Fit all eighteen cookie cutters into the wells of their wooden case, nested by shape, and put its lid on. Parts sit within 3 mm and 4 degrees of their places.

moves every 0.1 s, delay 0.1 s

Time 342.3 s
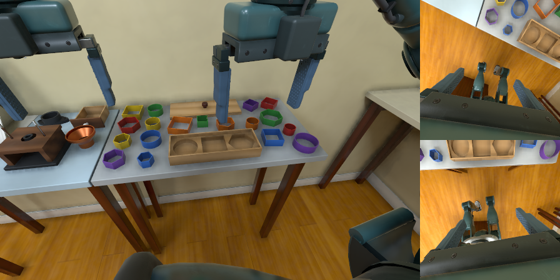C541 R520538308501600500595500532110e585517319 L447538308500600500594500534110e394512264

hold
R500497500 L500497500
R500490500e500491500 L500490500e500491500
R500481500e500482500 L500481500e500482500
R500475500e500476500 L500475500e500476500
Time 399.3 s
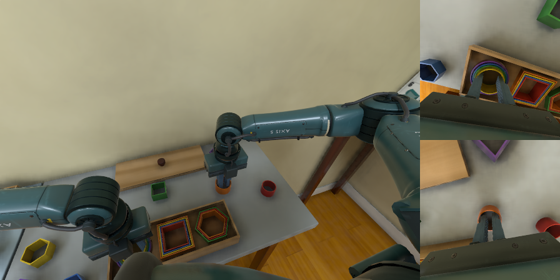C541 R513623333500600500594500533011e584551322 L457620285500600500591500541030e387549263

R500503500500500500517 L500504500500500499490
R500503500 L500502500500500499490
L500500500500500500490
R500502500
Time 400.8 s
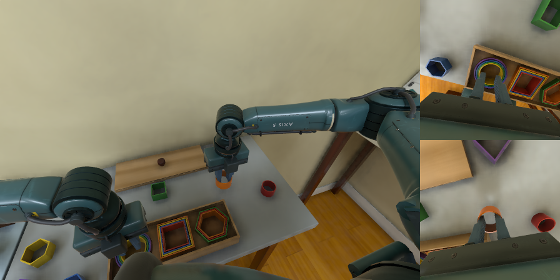C541 R512614333500600500594500533022e584546322 L455611284501600500591499541021e383543259

R478487480500501500500 L462497485499499500500
R470494474 L456500483
R465498469500502500500 L453500482500499501500e474492444
R462501466 L451500482
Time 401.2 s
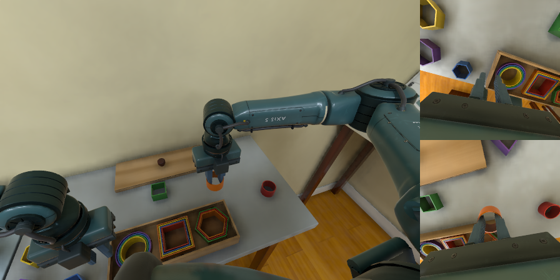C541 R502609324500600500595500532022e574546326 L439610278501600500591499542021e373541239

R462501466500502500500 L452500481500499501500
R462500467500502500500 L452501481
R461500467499502500500 L452501481
R461500467499502500500 L457502484500499501500
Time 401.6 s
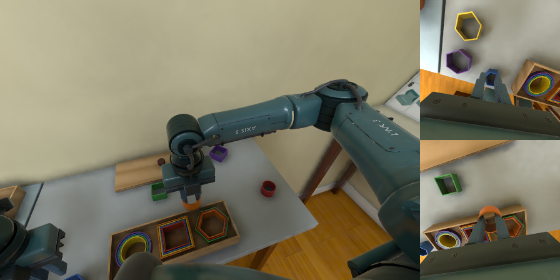C541 R486609310500600500596500529022e555548328 L419610270501600500590499543021e368541213

R462500467 L465504486
R463500467500501501500 L475507490
R463500467500502501500 L484509494
R466501470500502500500 L492508498
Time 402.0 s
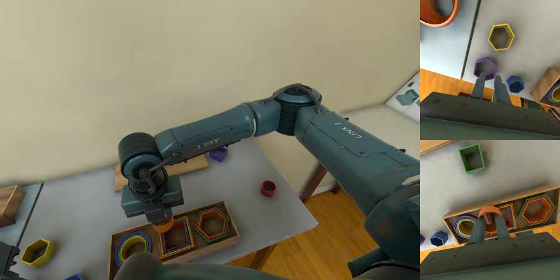C541 R470609296500600500596500527022e535550326 L406612264500600500590500544021e369541200

R472502475 L498506500
R480503482 L500503500
R488504490500501501500
R494505496 L500500500
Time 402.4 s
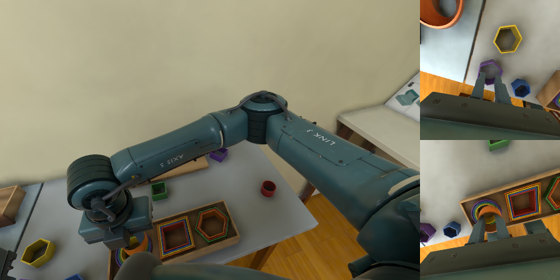C541 R459610287500600500597500525022e524551322 L405614264500600500590500544021e369541200

R498506498
R500505500
hold
R500501500
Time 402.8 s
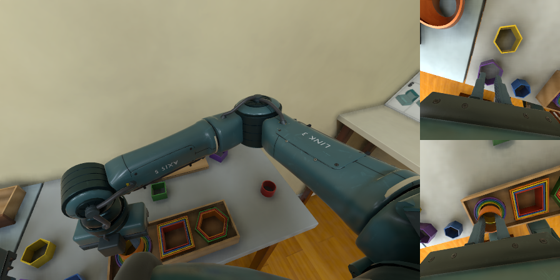C541 R458612286500600500597500524022e524552322 L405614264500600500590500544021e369541200

hold
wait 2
R500502501 L500504500
R499504501 L500507499
R499507501 L500511499
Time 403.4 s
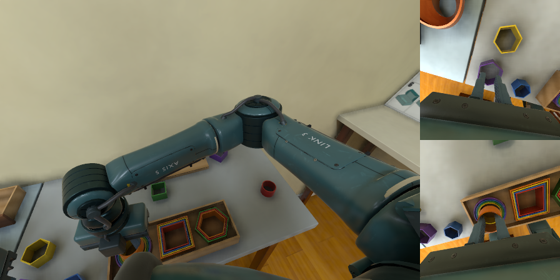C541 R458613286500600500597500524022e524553322 L405615264500600500590500544021e369542201

R500509500 L501512500
R500512500 L501512500
R500514500 L500511500
R500513500 L500510500
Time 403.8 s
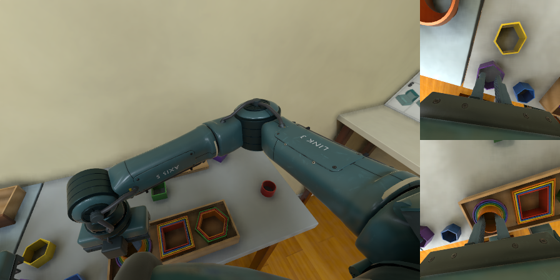C541 R458617286500600500597500524022e524555321 L405620264500600500590500544021e369542202

R500511500 L500507500
R500507500 L500504500
R500504500500500500490 L500503500500500499516
R500502500500500500490 L500503500
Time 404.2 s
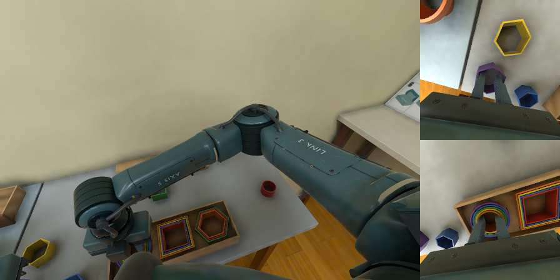C541 R458621286500600500597500525022e524556321 L405622264500600500590500544021e369543203

R500501500500500500493 L500503500
R500500500
hold
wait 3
R500494500 L500497500
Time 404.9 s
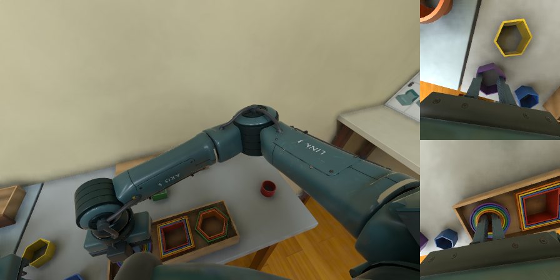C541 R458622286500600500597500525010e524557321 L405623264500600500590499544033e369543203

R500488500 L500492500
R501481501 L500484500
R503477501500499500490 L501477500
R509478504 L504474501
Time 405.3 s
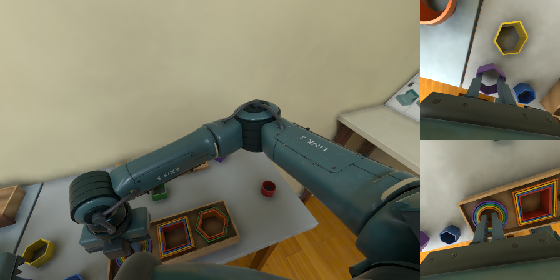C541 R459614286500600500597500525005e524553322 L405617264501600500590499544033e369542201

R518484509 L509476503499499501500
R530491515 L519482508499498501500
R540497520500499500500 L531489512500496500500e496496535
R547500523 L542495515500495500500e497494549
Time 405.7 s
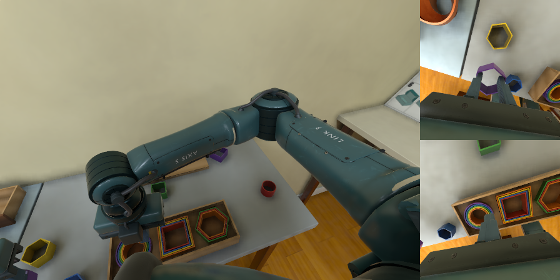C541 R470610292499600500597501526000e537550326 L413609267500600500589500546033e368541208

R550501525500498499500 L549498518500494500500e503498561
R552501526 L553500520500494499500e508500568
R552501526500499500500 L553501519500494499500e515502568
R551500525500499500500 L552500519500493499500
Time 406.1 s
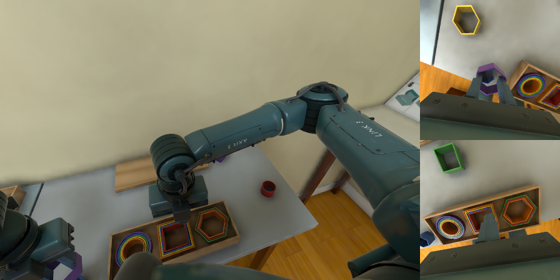C541 R491610303499600500596501528000e562548328 L434609275500600500584500554033e371540235

R551500525500498499500 L553499520500493499500
R551500526500498499500 L553500520500494500500
R552500526 L553500519500494500500
R553500526500499500500e555491473 L555500519501493499500
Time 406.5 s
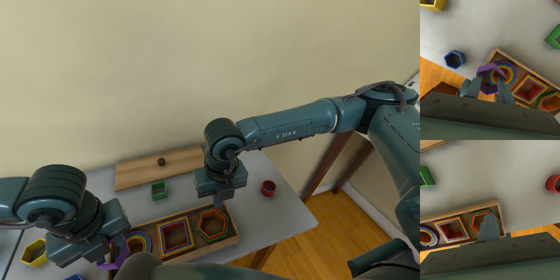C541 R513610313500600500595500530000e587546321 L456608283500600499579501561033e385542262

R552500525501498500500e550490470 L554500519501493499500
R551500526 L553500520500494499500
R550501525500499499500 L552500520500494499500
R546502523500499499500 L553500520500494499500
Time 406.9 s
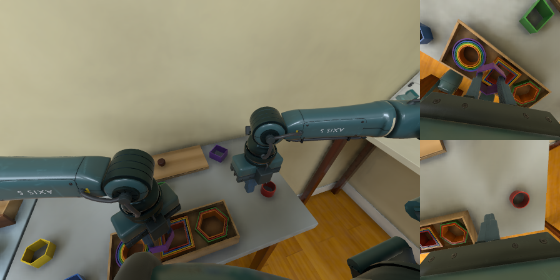C541 R534610324500600500595500532000e607543308 L478609292500600499573500569033e404545279

R538504519 L552500518500494499500
R527507514501499500500 L547500517501495500500
R516509509 L539501515501495500500
R508509504 L528503511
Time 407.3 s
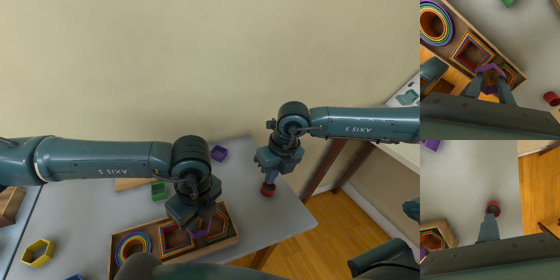C541 R546613330499600500594500533000e614543300 L497609299500600500567500574033e423546288

R503506501 L516505507500498499500
R500503500 L507506503
L502505501
L500504500
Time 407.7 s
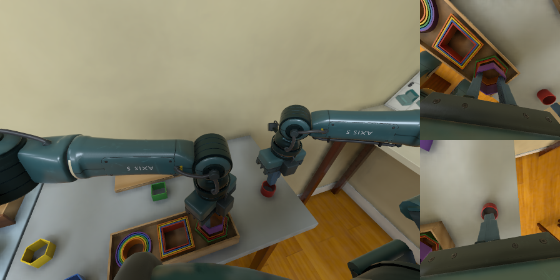C541 R547614330500600500594500533000e614543300 L502611301501600500566500575033e428548289

hold
L500502500
hold
hold
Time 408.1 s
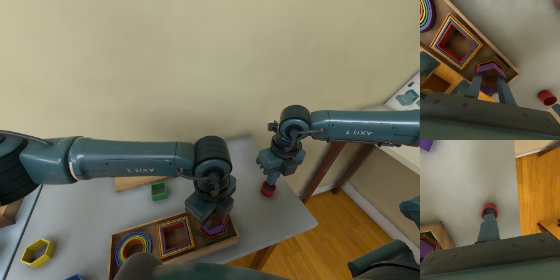C541 R547614330500600500594500533000e614543300 L502612301501600500566500575033e428548288

hold
R499504500 L500502501
R499508500 L500504501501500500500
R500511500499500500500 L500507500
R500511500 L500508500
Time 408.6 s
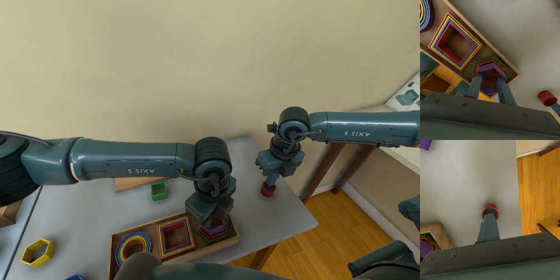C541 R547617330500600500594500533000e614544301 L502613301501600501566499575033e428549288

R500512500 L500512500
R500512500 L500514500
R500510500 L500514499
R500507500 L500511500
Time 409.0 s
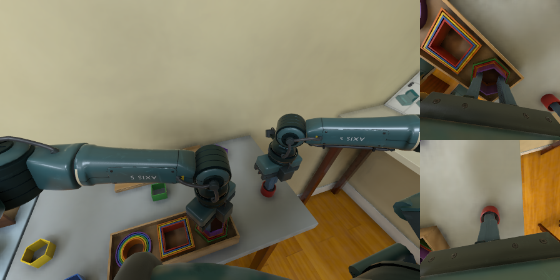C541 R547621330500600500594500533000e613546301 L502618301501600501566499575033e428552288

R500505500 L500507500
R500504500500500500519 L500504500500500500490
R500503500 L500502500500500500490
R500502500 L500501500500500500490
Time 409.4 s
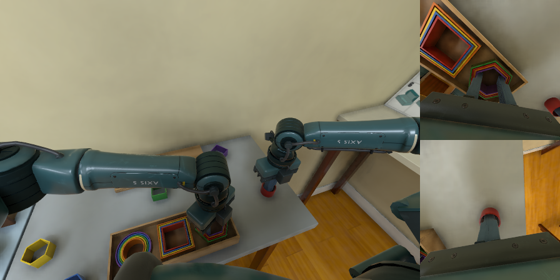C541 R547624330500600500594500533007e612546302 L502621301501600501566499575026e429553288

hold
hold
hold
hold
R500496500 L500494500
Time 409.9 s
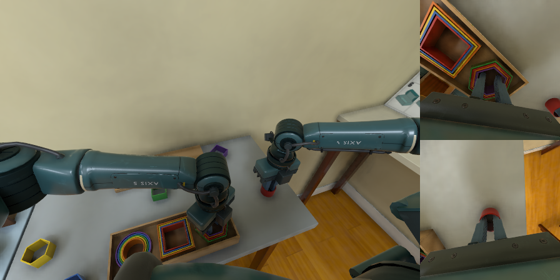C541 R547624330500600500594500533014e612546302 L502621301501600501566499575020e429553288

R500491500 L500488500
R500483500 L499481500
R500477499 L497477499500500500489
R497475498 L490478499
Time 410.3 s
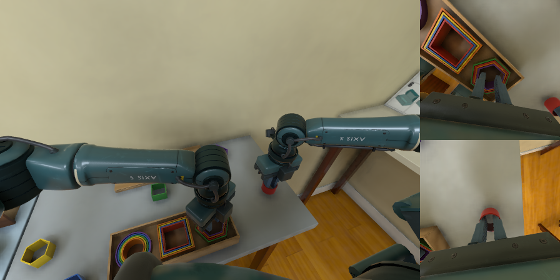C541 R547617330500600500594500533014e614545301 L502614301501600501566499575020e428549288

R491477496 L482483497
R481483491e491495511 L469491496
R471489486500501500500e484497518 L459497494
R462495481e475501525 L452501493499501501500
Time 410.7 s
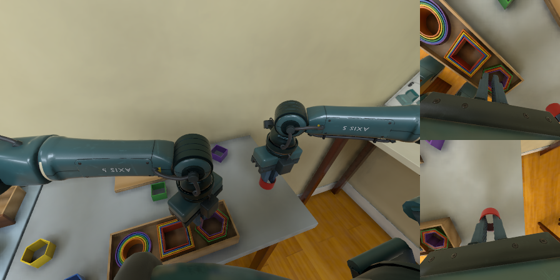C541 R540610326500600500595500533014e610543304 L490609299501600501566499575009e416546285

R456499477500501500500e466503530 L449501492
R452501476500501500500e461504532 L446501492
R452500476500502500500e455504531 L446500492500501500500
R452500475 L447500492
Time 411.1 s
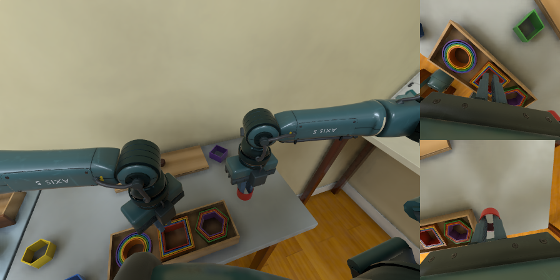C541 R520610317500600500595500531014e594545317 L468610296501600500567499574009e397545273

R452500476499501500500 L447500492
R452500476499501500500 L447500492
R451500476500502500500 L446501492500501501500
R452500476 L447501492
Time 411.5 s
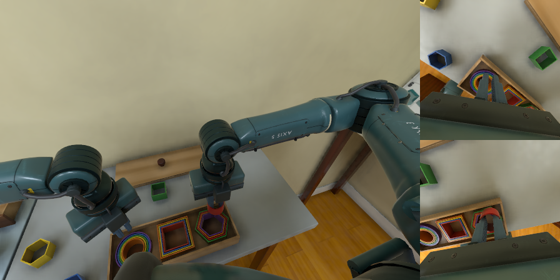C541 R500610307501600500596499529014e572547326 L446610292501600501567499574009e381543255

R452500476500501501500 L447500492e475494454
R452500476499501501500 L447500492499501500500e479493454
R451499476 L447500492
R451499476500502500500 L447500492
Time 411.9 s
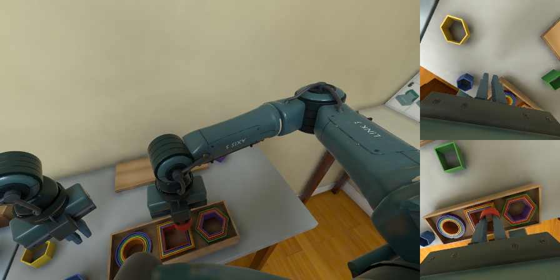C541 R480610297500600500596500527014e548549328 L424610288501600500569499573009e372541236

R452500476 L447500492500501501500
R458501479 L453502493
R465502482500501501500 L460504494
R475503488 L472507496
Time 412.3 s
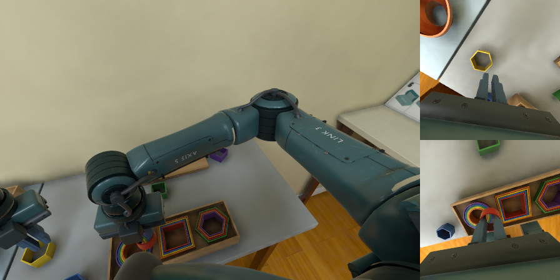C541 R462610288501600500597499525014e528551323 L404611285501600500569500572009e369541220

R484505493 L483509498
R493505497 L493509499
R498505499 L498506500
R500504500 L500503500
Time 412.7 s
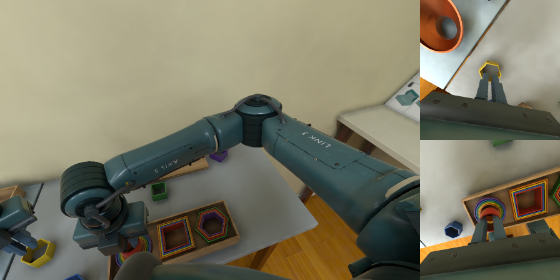C541 R458612286500600501597500525014e524552322 L400614284500600500569500572009e368542218

R500503500
hold
R500501500
hold
hold
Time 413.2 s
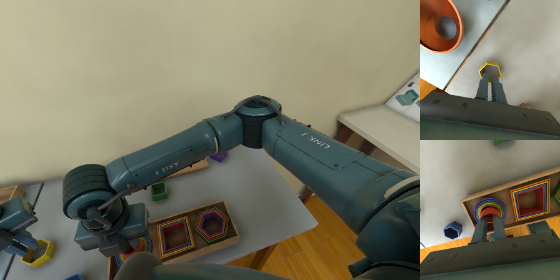C541 R458613286500600500597500525014e524552321 L400614284500600500569500572009e368542218

hold
R499501501 L500504500500501500500
R499504501 L500508500500502500500
R499507501 L500511500
R500509500 L500511500
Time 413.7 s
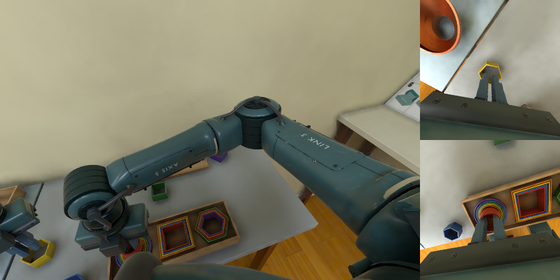C541 R458615286500600500597500525014e524553321 L400617284500600500570500571009e368543219

R500511500 L501512500
R500514500 L500512500
R500514500 L500510500
R501511500 L500507500
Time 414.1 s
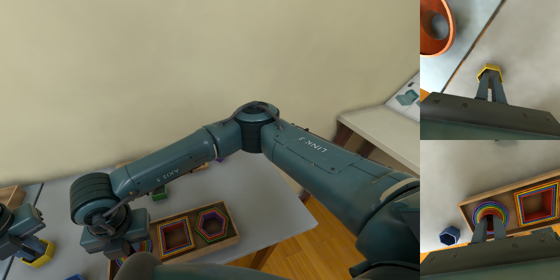C541 R458620286500600500597500525014e524556321 L400622284500600500571500571009e369544220

R500506500 L500504500
R500504500500500500493 L500503500500500500517
R500502500500500500493 L500503500
R500501500500500500490 L500503500
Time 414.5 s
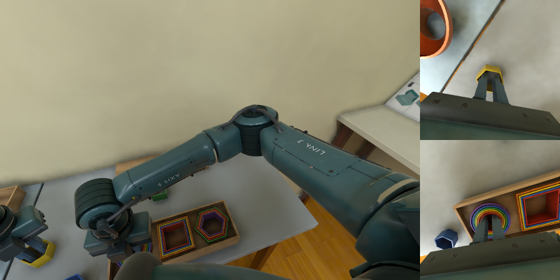C541 R458622286500600501597500525005e524557320 L400623284500600500571500571021e369545220

hold
R500500500
hold
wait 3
R500499500500500500519
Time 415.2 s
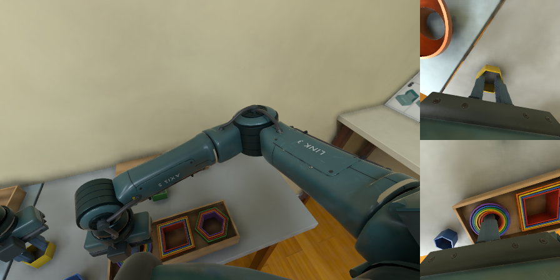C541 R458622286500600501597500525000e524557321 L400623284500600500570500571022e369545220

R500498500
hold
R499500501
R498501500
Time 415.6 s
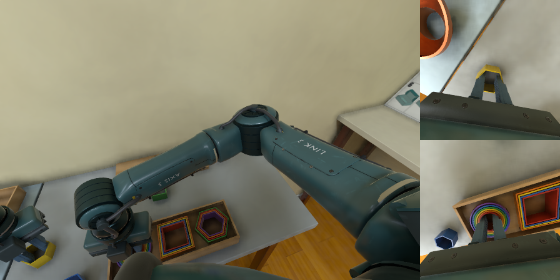C541 R458621286500600501597500525014e524556321 L400623284500600500571500571022e369545220

R497501499
hold
R499500499
hold
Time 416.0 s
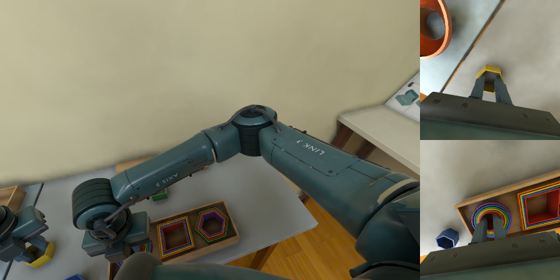C541 R457621286500600501597500525014e523556320 L400623284500600500571500571022e369545220

hold
R499501500
R499502500500500500493
R500502500500500500493
R500502500500500500495
R500500500500500500495
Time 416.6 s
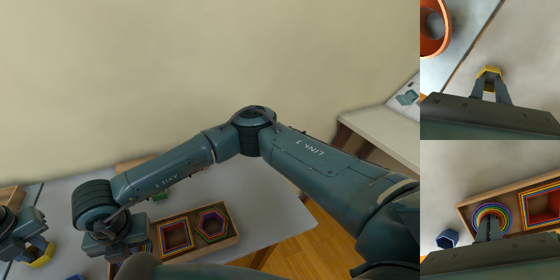C541 R457622286500600501597500525004e523557320 L400623284500600500571500571022e369545220

hold
hold
hold
hold
hold
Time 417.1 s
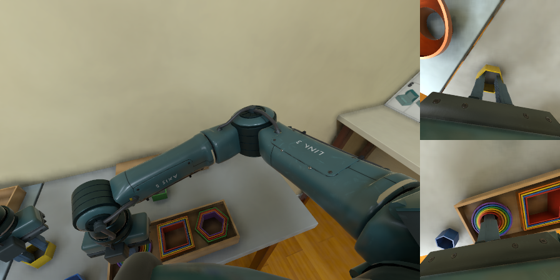C541 R457622286500600501597500525000e523557320 L400623284500600500571500571022e369545220

hold
R500499500500500500519
hold
hold
R500500501
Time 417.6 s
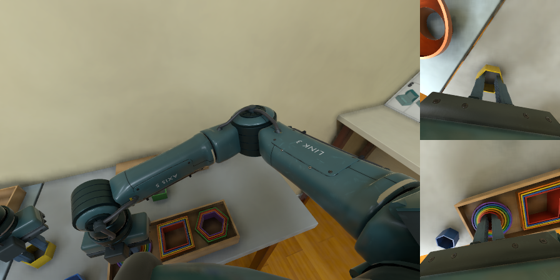C541 R457622286500600501597500525013e523556320 L400623284500600500571500571022e369545220

R502501501
R503501501
R503500501
hold
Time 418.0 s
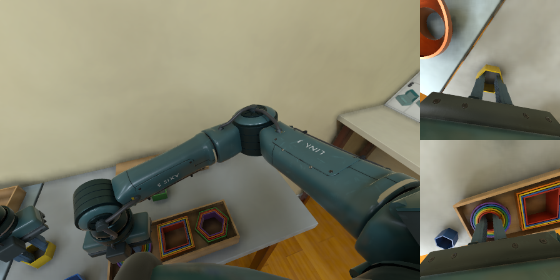C541 R458622286500600501597500525014e523556321 L400623284500600500571500571022e369545220

hold
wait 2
R500501500500500500493
R500501500500500500493
R500501500500500500491
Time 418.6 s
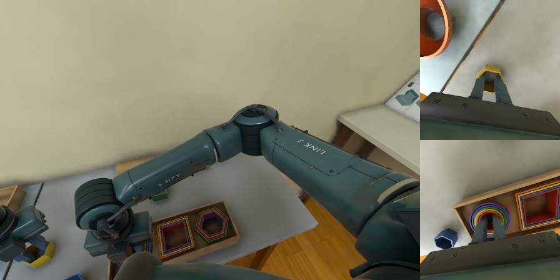C541 R458622286500600501597500525005e524556321 L400623284500600500571500571022e369545220

hold
hold
hold
hold
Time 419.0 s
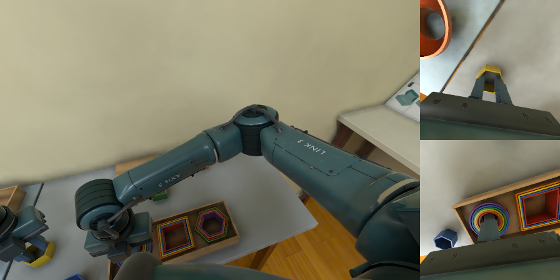C541 R458622286500600501597500525000e524557321 L400623284500600500571500571022e369545220

hold
R500495500 L500497500
R500489500 L500492500
R500481501 L500483500
R501477502500501500514 L500477500e499490497
R506478508500503500500 L504475501
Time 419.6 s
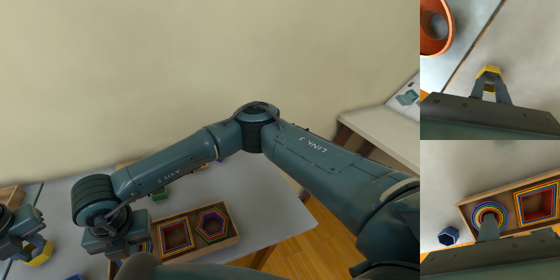C541 R458616286500600501597500525000e524553321 L400619284500600500570500571022e368543219

R511483516500505500500 L510476501500501500500
R518491528500508500500 L522482503500503500500
R523497537500511500500 L533488505500505500500
R527500543500512500500 L544496507499506500500
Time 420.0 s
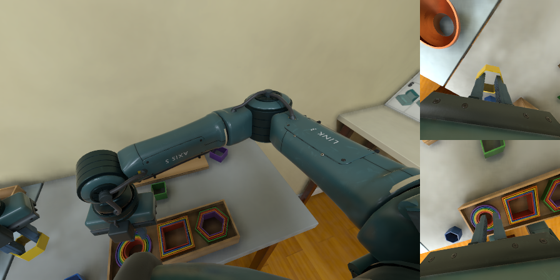C541 R464610295500600501599500516014e534550326 L406610285500600500572500569022e369540223

R529500546500513500500 L551499508500506500500
R530501548500514500500 L556500508500507500500
R530501548500514500500 L555500508500507500500e516498549
R531500548500514500500 L556500508500507499500e521498550
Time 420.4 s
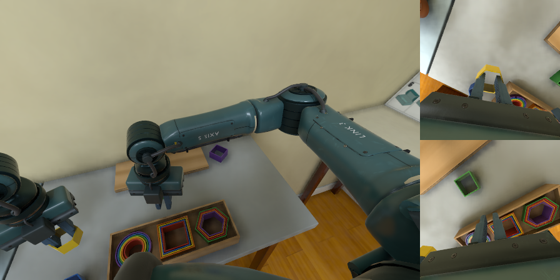C541 R476610314500600501600500497014e551549328 L427609289500600500579500562022e374541242

R530499548500514500500 L555500508500507499500
R530500548500514500500 L556500508500507499500
R530501548500513500500 L556500508500508500500
R531501547500513500500 L556500508500508500500
